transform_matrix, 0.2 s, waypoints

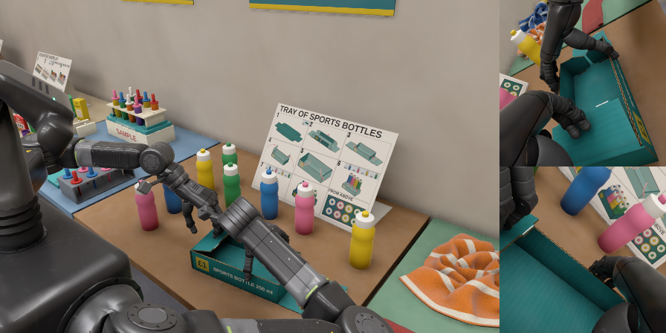R 462 -70 54, 1 0 -100, 98 18 1, 96, tips 15 -20 118, 20 116 118, 4 115 121, -13 113 118, -28 106 100. L 439 90 85, 1 -7 -100, -33 94 -7, 48, tips 15 -16 125, 24 -79 125, 6 -78 125, -10 -40 66, -21 -39 60. Base. Camera -103 -510 699, 68 56 -48, 61 -79 -4
right matrix: -0.177 0.984 0.008 0.462 0.984 0.177 -0.004 -0.070 -0.005 0.007 -1.000 0.054; gripper: 0.096; thumb: 0.015 -0.020 0.118; index: 0.020 0.116 0.118; middle: 0.004 0.115 0.121; ring: -0.013 0.113 0.118; little: -0.028 0.106 0.100
left matrix: -0.943 -0.333 0.007 0.439 -0.333 0.940 -0.072 0.090 0.018 -0.070 -0.997 0.085; gripper: 0.048; thumb: 0.015 -0.016 0.125; index: 0.024 -0.079 0.125; middle: 0.006 -0.078 0.125; ring: -0.010 -0.040 0.066; little: -0.021 -0.039 0.060
base: 0.000 0.000 0.000

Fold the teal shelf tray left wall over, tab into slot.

right matrix: -0.178 0.984 -0.006 0.462 0.984 0.178 -0.004 -0.070 -0.003 -0.007 -1.000 0.052; thumb: 0.015 -0.014 0.120; index: 0.020 0.112 0.120; middle: 0.005 0.111 0.122; ring: -0.012 0.109 0.120
left matrix: -0.961 -0.276 -0.002 0.441 -0.276 0.961 0.009 0.082 0.000 0.009 -1.000 0.074; gripper: 0.049; index: 0.025 -0.082 0.126; ring: -0.010 -0.041 0.066
